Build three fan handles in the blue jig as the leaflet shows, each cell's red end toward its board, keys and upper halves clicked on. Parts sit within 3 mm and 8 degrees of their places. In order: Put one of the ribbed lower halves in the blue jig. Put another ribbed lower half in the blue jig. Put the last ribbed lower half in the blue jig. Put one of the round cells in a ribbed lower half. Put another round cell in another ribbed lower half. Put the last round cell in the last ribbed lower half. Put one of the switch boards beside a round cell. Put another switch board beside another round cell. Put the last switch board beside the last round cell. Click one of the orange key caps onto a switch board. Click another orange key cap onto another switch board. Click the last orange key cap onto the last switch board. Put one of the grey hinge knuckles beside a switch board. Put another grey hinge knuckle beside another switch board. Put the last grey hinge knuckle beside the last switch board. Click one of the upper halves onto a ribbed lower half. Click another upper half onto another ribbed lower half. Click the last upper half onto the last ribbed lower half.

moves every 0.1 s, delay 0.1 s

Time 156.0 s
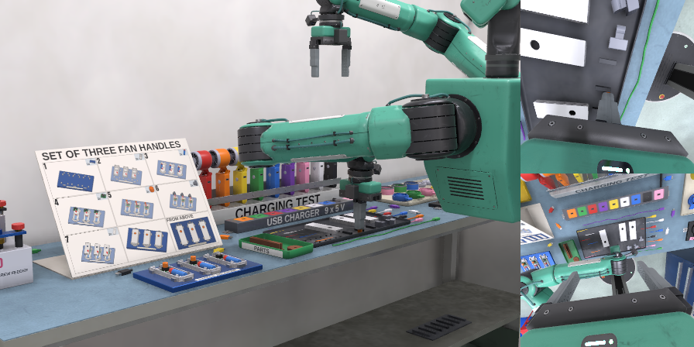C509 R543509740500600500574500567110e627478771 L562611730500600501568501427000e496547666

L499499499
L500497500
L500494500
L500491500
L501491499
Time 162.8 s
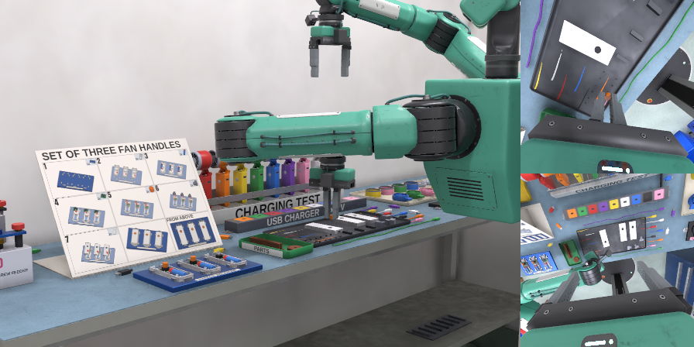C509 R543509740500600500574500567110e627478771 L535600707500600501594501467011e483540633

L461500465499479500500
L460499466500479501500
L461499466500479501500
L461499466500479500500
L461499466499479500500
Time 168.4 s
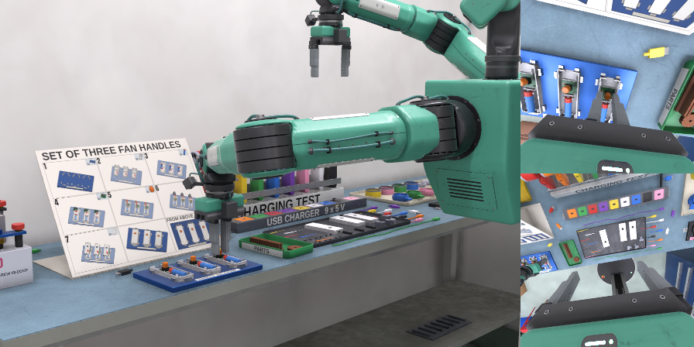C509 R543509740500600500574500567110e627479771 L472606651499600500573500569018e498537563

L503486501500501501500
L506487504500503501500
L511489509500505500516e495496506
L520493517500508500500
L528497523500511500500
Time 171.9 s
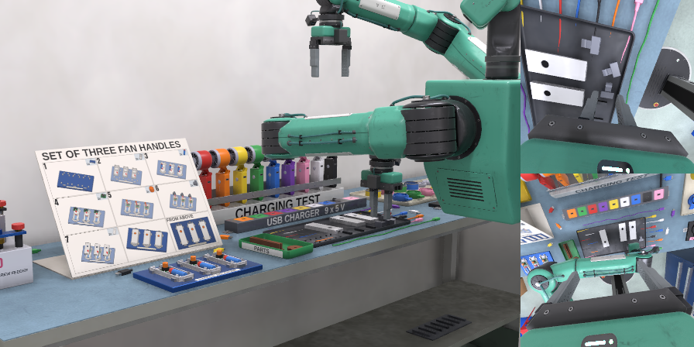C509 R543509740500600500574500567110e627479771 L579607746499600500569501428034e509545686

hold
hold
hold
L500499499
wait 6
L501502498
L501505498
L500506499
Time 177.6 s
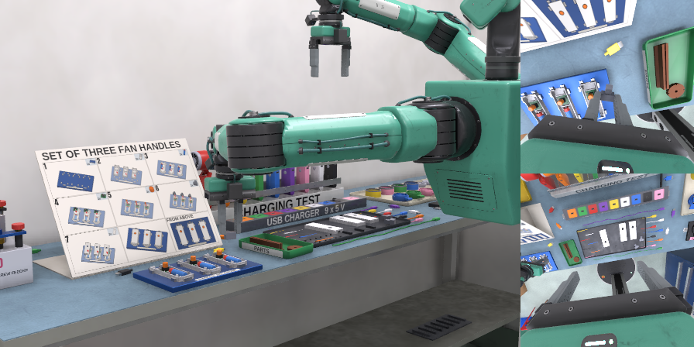C509 R543509740500600500574500567110e627479771 L473598657500600501592500540025e496536567

L459499466500486501500e509496484
L459499466500487501500
L459499467500487501500
L462502469500488501500
L465505472500490501500
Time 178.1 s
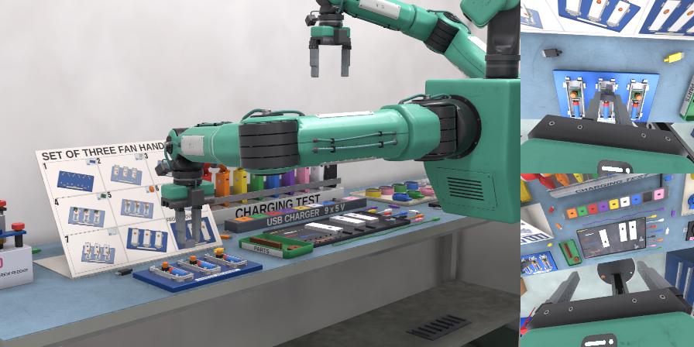C509 R543509740500600500574500567110e627479771 L451599639499600501579500561025e500535559

L471509476499493500500
L478511481499495500500
L487510488
L493507493500499501500
L498503497
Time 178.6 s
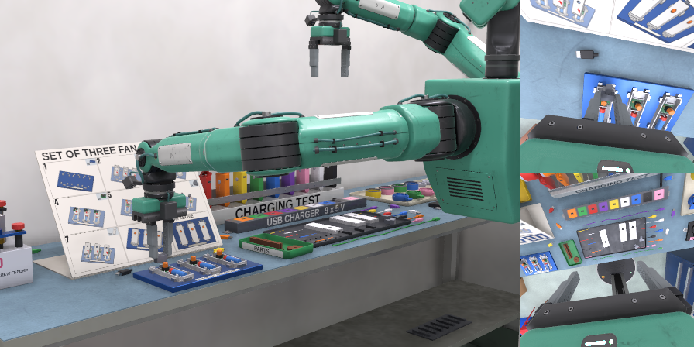C509 R543509740500600500574500567110e627479771 L440604630500600500574500567025e500535559

L500501499
hold
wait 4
L502498501
hold
hold
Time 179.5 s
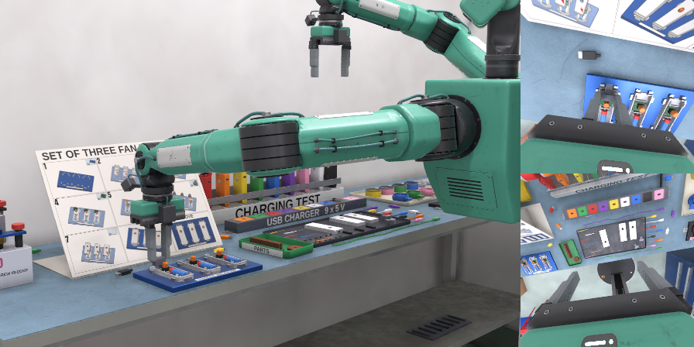C509 R543509740500600500574500567110e627479771 L440605630499600500574500567025e500536559

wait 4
L502499500
L503501499500499500500
hold
L502501500
hold
L501500500
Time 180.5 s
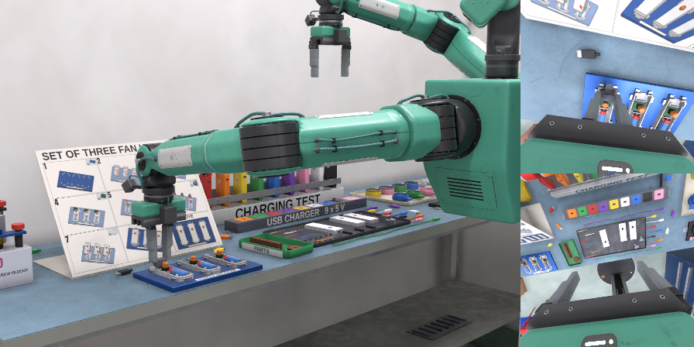C509 R543509740500600500574500567110e627479771 L441606630499600500573500568025e500536559

L500500500
hold
L501500500
L502500500
L502501500
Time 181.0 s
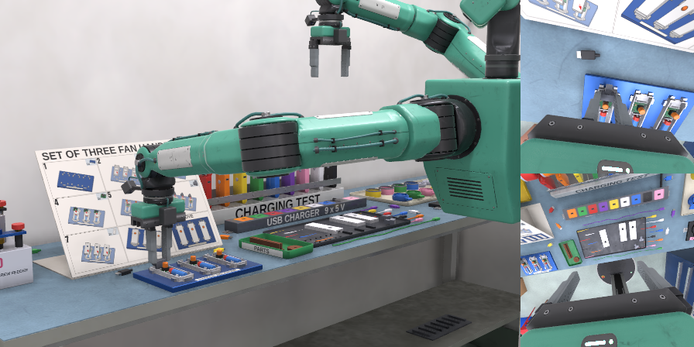C509 R543509740500600500574500567110e627479771 L440606630499600500573500568025e500536560

L501501500
L501501500
L501501500
hold
hold
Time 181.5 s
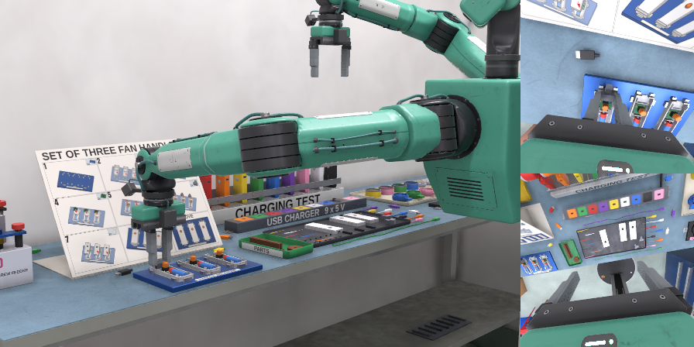C509 R543509740500600500574500567110e627479771 L440608630499600500573500568025e500536560

L502499500
hold
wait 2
L501498500500500500510
L501498500500500500507
hold
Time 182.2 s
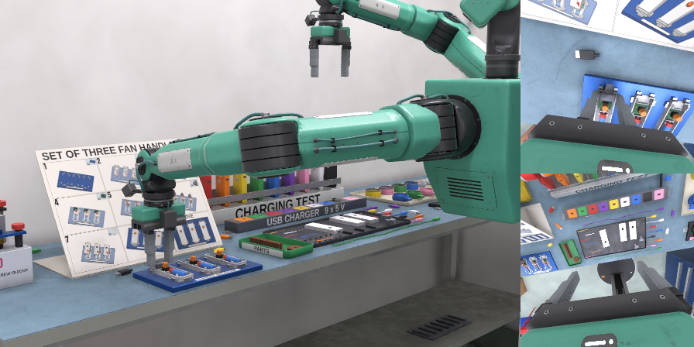C509 R543509740500600500574500567110e627479771 L440608630500600500573500568032e500536560

L501499500
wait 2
L501496500
L501492500
L502487500
L503485501
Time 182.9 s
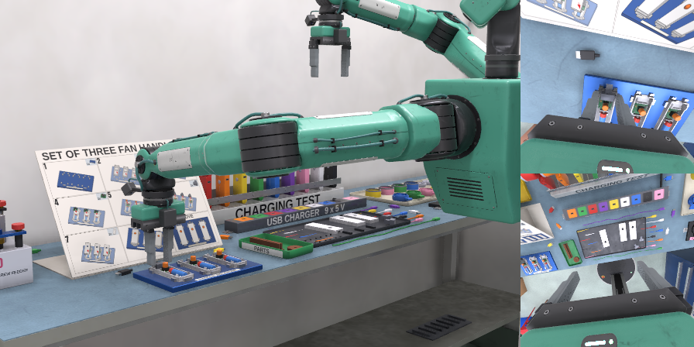C509 R543509740500600500574500567110e627479771 L440606630499600500573500568032e500536559

L507486504500499500500
L512488508500498500500
L521492516500497500500
L530496523500496500500
L538498529500496500500
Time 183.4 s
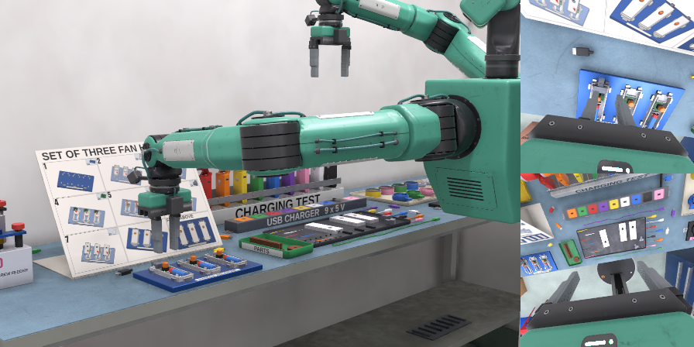C509 R543509740500600500574500567110e627479771 L448601636499600500571500571032e500535559

L542499532500496500500
L544499534500496500500e491500513
L545499534500496499500e489499515
L544499534500496499500e488499519
L544499534500497500500
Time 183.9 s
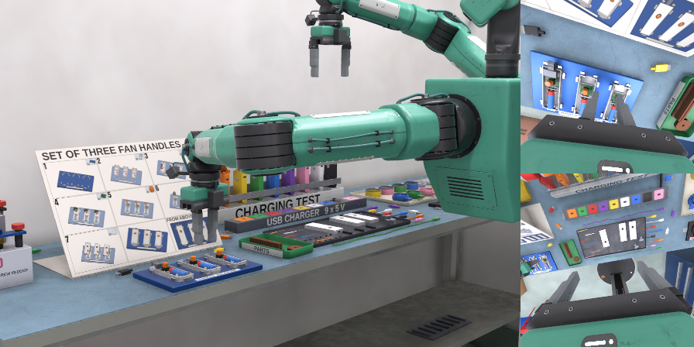C509 R543509740500600500574500567110e627479771 L468601653499600500566500576032e496535566

L544498534500497500500
L545499534501496499500
L544499534501496499500
L544499534500496500500
L544499534500496500500
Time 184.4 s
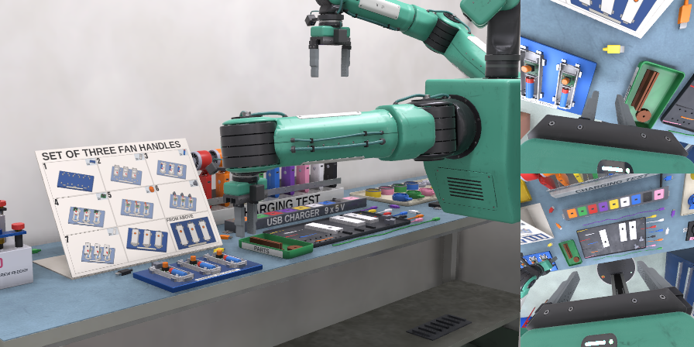C509 R543509740500600500574500567110e627478771 L491601672499600501560500580032e489537581

L544499534500496500500e487503545
L544498534500496500500e488501547
L544498534500496500500e490502550
L545499534500496500500
L544499534500497500500
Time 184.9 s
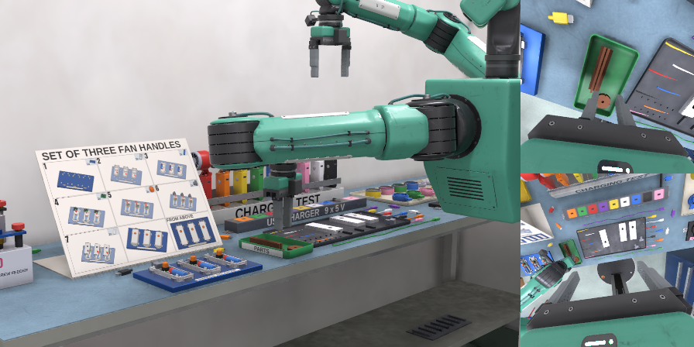C509 R543509740500600500574500567110e627478771 L513601690499600500554500584032e483539606

L544499534501497500500
L544499534501496500500e502505555
L544499534500496499500e505503556
L544499534500496500500e510503559
L544499534500496500500e513505557
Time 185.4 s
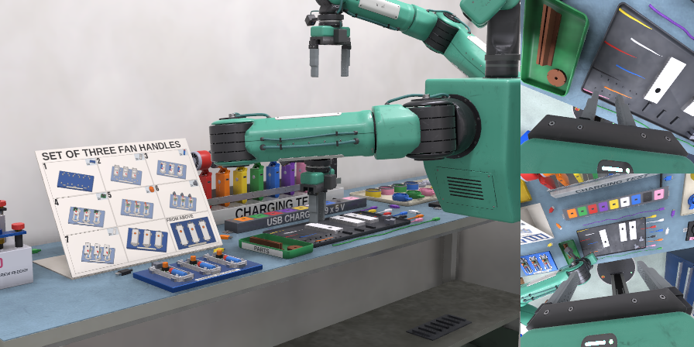C509 R543509740500600500574500567110e627478771 L536601709500600500548500588032e484541637

L544499534500496500500e516506555
L544499533501496500500e520503554
L544499534501496500500
L544499534501497500500
L544499534500497500500
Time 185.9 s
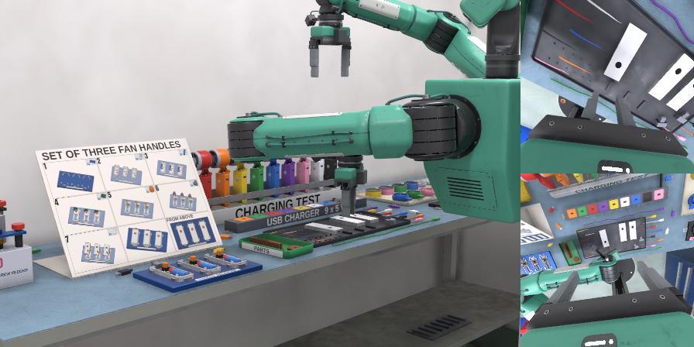C509 R543509740500600500574500567110e627478771 L559600728499600501541500591032e495543666

L543499534500496500500
L543500533501496500500
L540502531501496500500e533502538
L537505528501496500500e531503532
L530509523501497500500e527506525
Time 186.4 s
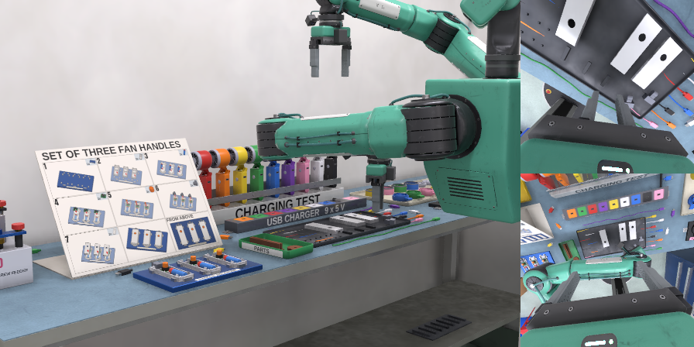C509 R543509740500600500574500567110e627478771 L582602748499600500534500594032e512545688

L523511517501498500500e522508518
L515510511e514506511
L509508506
L504504502
L501501500500499499500
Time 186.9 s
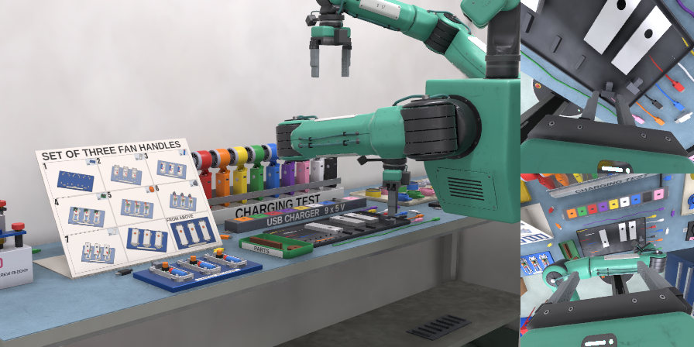C509 R543509740500600500574500567110e627478771 L590607754499600501532500595032e519548694

hold
L500500499500500500500
hold
hold
hold
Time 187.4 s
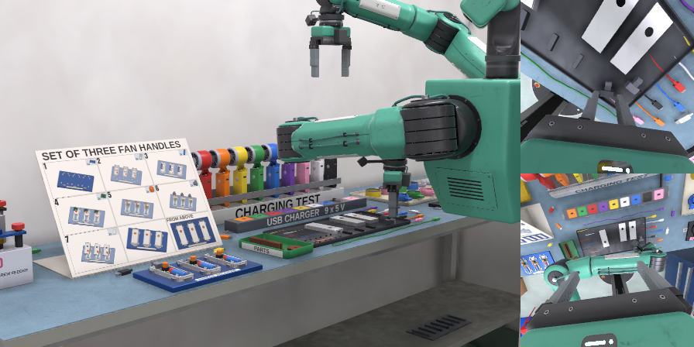C509 R543509740500600500574500567110e627478771 L590607754499600501532500595032e519548694

hold
L499499498
hold
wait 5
L500502499
L501505499
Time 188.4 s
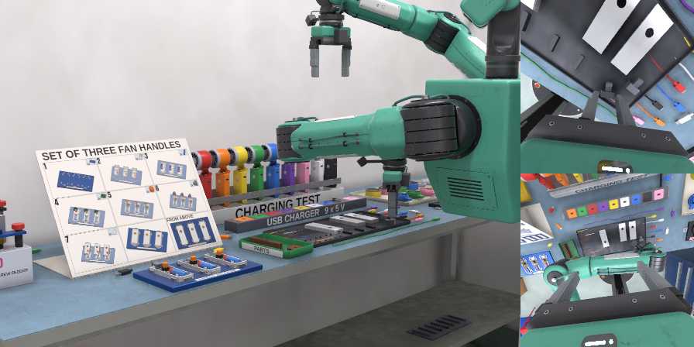C509 R543509740500600500574500567110e627478771 L589607754499600501532499595032e519548694

L501506499
L501506499
L500504499
L500503499
hold
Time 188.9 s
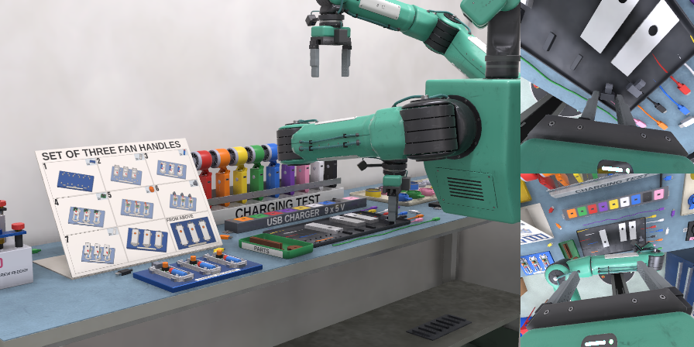C509 R543509740500600500574500567110e627478771 L589610754499600501532500595032e519550694

hold
hold
L500499499500500500489
hold
hold
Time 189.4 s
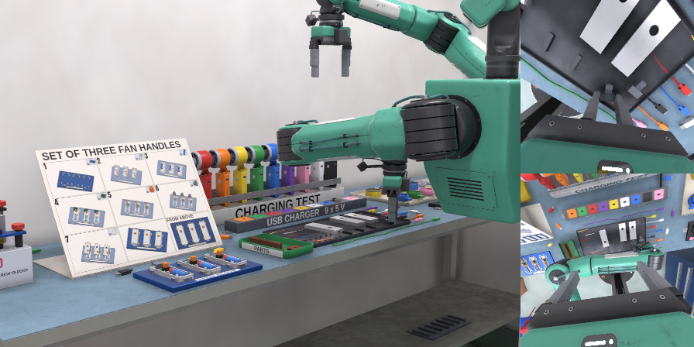C509 R543509740500600500574500567110e627478771 L589610754500600500532500595025e519550694

hold
L500499499500500500495
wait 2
L501495499
L501491499
L500485499
L499480498
